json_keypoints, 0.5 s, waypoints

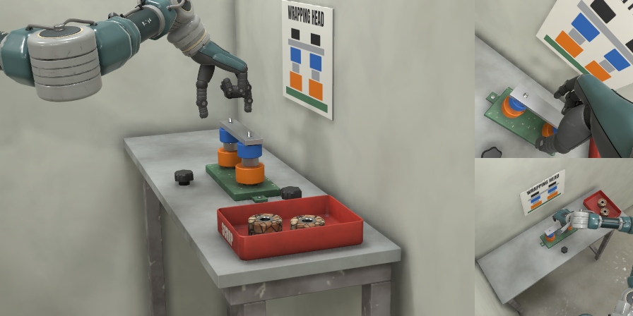R 523 -364 150, 2 0 -100, 95 -30 2, 50, tips 16 3 124, 15 91 125, 6 43 75, -10 40 66, -22 39 59. Base. Camera -349 -1557 455, 58 77 -26, 79 -61 -3
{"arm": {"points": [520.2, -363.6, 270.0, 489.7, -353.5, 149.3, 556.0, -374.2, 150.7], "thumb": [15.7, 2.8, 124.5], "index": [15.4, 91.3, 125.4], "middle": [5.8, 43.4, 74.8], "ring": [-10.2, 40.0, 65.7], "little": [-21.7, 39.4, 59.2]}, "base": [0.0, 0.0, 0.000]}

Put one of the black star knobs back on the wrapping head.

{"arm": {"points": [460.6, -311.9, 212.2, 436.0, -309.7, 92.2, 485.4, -314.1, 92.2], "thumb": [15.1, 15.8, 124.2], "index": [14.8, 77.2, 125.6], "middle": [5.8, 43.5, 75.6], "ring": [-10.2, 40.0, 65.9], "little": [-21.5, 39.4, 59.2]}, "base": [-0.2, 0.0, -0.001]}
